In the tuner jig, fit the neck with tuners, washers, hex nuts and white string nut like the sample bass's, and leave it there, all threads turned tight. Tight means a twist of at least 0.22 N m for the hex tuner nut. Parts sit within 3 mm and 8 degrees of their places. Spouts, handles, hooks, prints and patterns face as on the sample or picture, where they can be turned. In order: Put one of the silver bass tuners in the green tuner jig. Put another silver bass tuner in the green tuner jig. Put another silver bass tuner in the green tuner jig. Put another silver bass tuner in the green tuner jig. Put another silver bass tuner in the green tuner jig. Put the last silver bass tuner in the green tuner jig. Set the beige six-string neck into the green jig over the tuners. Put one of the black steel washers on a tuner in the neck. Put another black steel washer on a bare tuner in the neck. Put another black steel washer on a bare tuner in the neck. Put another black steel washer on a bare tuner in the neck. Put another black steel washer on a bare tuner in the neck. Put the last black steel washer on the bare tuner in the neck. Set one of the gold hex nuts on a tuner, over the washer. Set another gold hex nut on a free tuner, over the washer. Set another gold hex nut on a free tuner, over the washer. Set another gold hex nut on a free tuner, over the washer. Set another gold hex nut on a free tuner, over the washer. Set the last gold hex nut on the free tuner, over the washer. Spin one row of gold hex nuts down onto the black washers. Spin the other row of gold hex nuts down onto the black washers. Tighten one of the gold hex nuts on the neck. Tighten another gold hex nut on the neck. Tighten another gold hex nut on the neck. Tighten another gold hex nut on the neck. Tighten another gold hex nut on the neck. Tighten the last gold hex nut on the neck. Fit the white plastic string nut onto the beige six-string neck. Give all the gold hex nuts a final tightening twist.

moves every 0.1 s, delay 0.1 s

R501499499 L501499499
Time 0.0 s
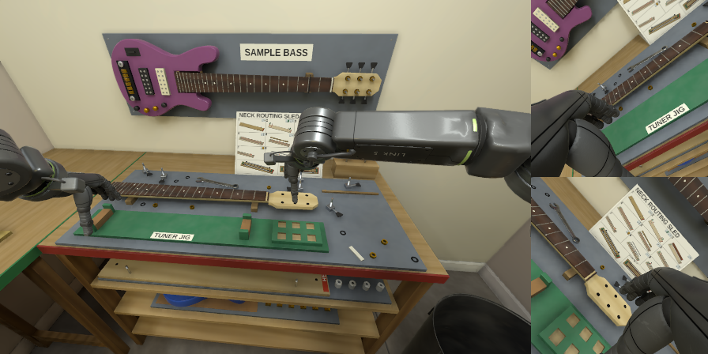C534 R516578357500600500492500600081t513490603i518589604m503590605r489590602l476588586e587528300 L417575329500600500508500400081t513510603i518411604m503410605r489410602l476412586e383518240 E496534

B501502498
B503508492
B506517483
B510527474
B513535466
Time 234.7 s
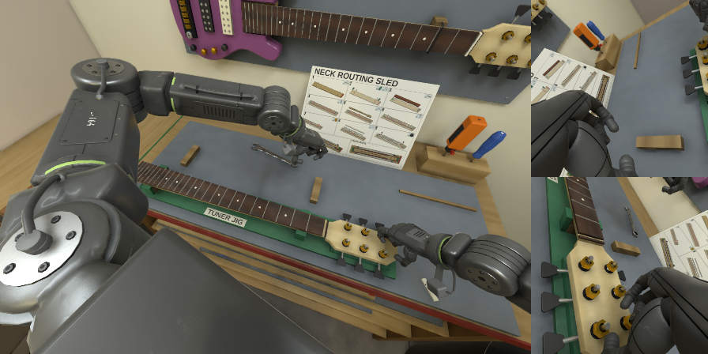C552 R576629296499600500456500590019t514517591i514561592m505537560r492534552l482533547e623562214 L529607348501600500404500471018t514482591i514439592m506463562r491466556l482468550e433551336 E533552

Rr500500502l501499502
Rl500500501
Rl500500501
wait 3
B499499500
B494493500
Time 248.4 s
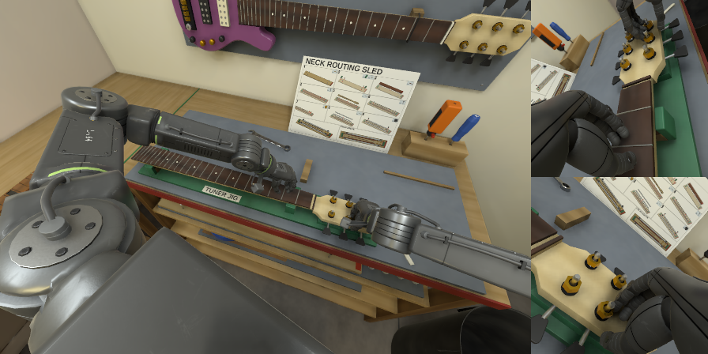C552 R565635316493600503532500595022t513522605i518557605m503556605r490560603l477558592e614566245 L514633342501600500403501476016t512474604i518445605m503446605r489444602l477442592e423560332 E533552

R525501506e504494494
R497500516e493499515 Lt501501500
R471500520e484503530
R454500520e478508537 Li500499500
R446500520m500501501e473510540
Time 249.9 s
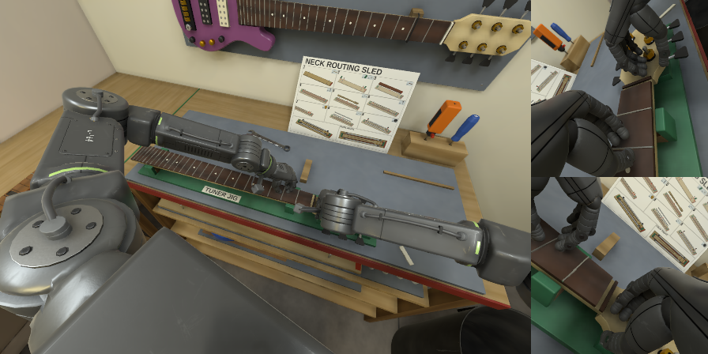C552 R539636325493600502533500594021t513523604i518556605m503557605r490556602l477558592e597569264 L514634342502600501403502476012t513471603i517447605m503446604r489444602l477442592e423561332 E533552

R500500499
Li500498501m500499501
R509500496m500499500 Lt500504502
R526500490 Li500497501
R542500485500500499500e530491473 Lt500505501
R553501480r499498500e534490466
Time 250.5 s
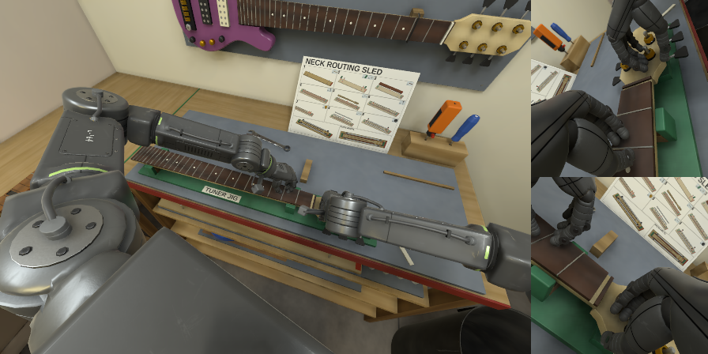C552 R543636323493600502532500595021t512523604i518556605m503556605r490560603l477558592e599569262 L514634342502600500403502476012t513470603i517447605m503445605r489444602l477442592e423561331 E533552

R556501479e535487462 L498508499
R556501479e533489459
R556501479e530489458
R556501478e527489457
R548500486
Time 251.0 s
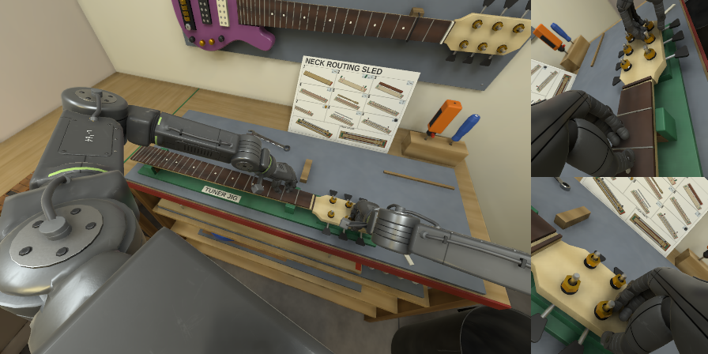C552 R564635316494600503532499595021t512523604i518557605m503556605r490560603l477558592e612565247 L514633342502600500403502476012t513471603i517448604m503446605r489444602l477442592e422561331 E533552

R535500499r500498499
R511500512m500498500
R483500519
R461500521e480507534 L497509500
R449500520m500501500e475509539
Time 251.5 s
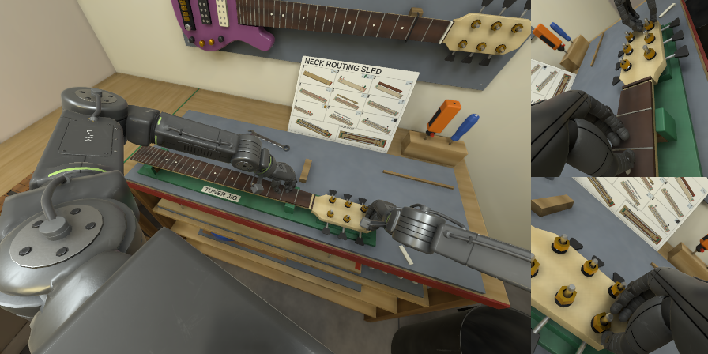C552 R572635318494600502533500595020t511522604i518556605m503555605r490556602l477558592e615562242 L514634342501600501403501476012t512472603i517448604m503446605r489444602l477442592e422561332 E533552

R444500520t505502500e471509541
R444500520e468510540
R445500519e466509538
R444500520t504503500m500502501e464509536
R452500512t501501500
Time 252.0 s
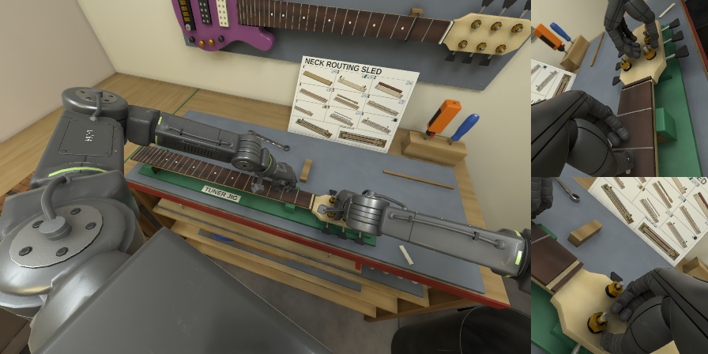C552 R550635326494600502533500594022t512521604i518556605m503555605r490556602l477558592e604566258 L514634342501600501403501476012t512472603i517448604m503446605r489444602l477442592e422561332 E533552

R465500499
R490501487t501502500
R518500480
R539500479e531493471
R552501479e535489465
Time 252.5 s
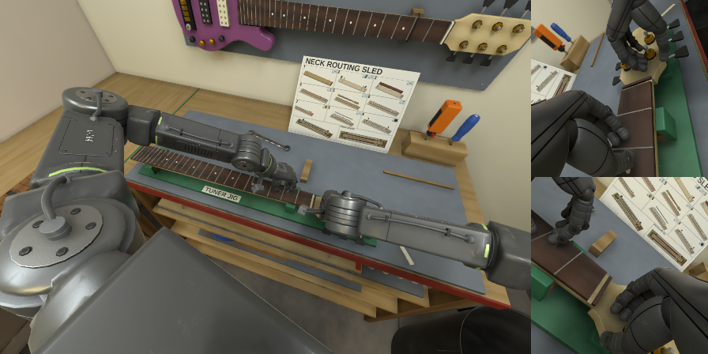C552 R543635324494600503533500595021t513523605i518556605m503556605r490560603l477558592e599569263 L514634342502600500403502476013t513472603i517448604m503446605r489444602l477442592e423561331 E533552

R556501479e535489461
R557501479e533489459
R557501479e530489458
R556501479m500496499e527487458
R548501487
